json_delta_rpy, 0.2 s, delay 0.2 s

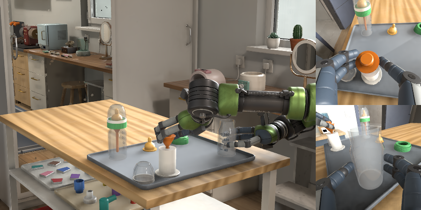R 482 171 49, 55 82 -17, 83 -55 0, 57, tips 0 -37 146, 12 37 147, -12 37 147. L 464 426 115, 81 14 -58, 4 -98 -18, 36, tips 0 27 145, 12 -27 146, -12 -27 146. Base. Camera -556 1227 497, 78 -58 -22, -60 -80 0

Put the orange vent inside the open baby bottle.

{"right": {"grip": 0.30, "thumb": {"thumb_x": 0.0, "thumb_y": 1.9, "thumb_z": -0.1}, "index": {"index_x": 0.0, "index_y": -2.8, "index_z": -0.4}, "middle": {"middle_x": 0.0, "middle_y": -2.5, "middle_z": -0.3}}, "left": {"position": {"x": 0.3, "y": -1.1, "z": 33.0}, "rotation": {"roll": -0.1, "pitch": -0.1, "yaw": -3.4}, "grip": 0.13}}
